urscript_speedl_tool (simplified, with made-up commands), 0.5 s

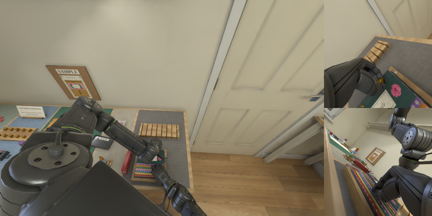R -53 700 214, -43 76 48, -51 -65 57, 0, tips 8 36 101, 17 34 102, 3 42 106, -11 40 102, -23 40 92. L -22 688 319, 0 100 0, -26 0 -97, 13, tips 13 -26 103, 20 -52 104, 5 -52 103, -8 -34 54, -18 -33 48. Base. Head 33 46. Camera 739, 0 72 69, 100 0 0

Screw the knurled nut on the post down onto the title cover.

right: speedl(in_tool([0.001, 0.000, 0.000, 0.00, 0.00, 0.00]), a=5)
right: rq_move(255)
right: set_thumb([-0.001, 0.000, 0.000])
right: set_index([0.000, 0.001, 0.002])
right: set_middle([0.000, 0.000, 0.000])
right: set_ring([0.000, 0.000, 0.000])
right: set_little([0.000, 0.000, 0.000])
left: speedl(in_tool([-0.001, 0.001, 0.001, -0.01, 0.00, 2.16]), a=5)
left: rq_move(255)
left: set_thumb([0.000, -0.006, -0.005])
left: set_index([0.000, 0.002, -0.002])
left: set_middle([0.000, 0.003, -0.002])
left: set_ring([0.000, 0.000, -0.003])
left: set_little([0.000, 0.001, -0.002])
set_base([0.000, 0.000, 0.000])
set_head([0.00, 0.00])
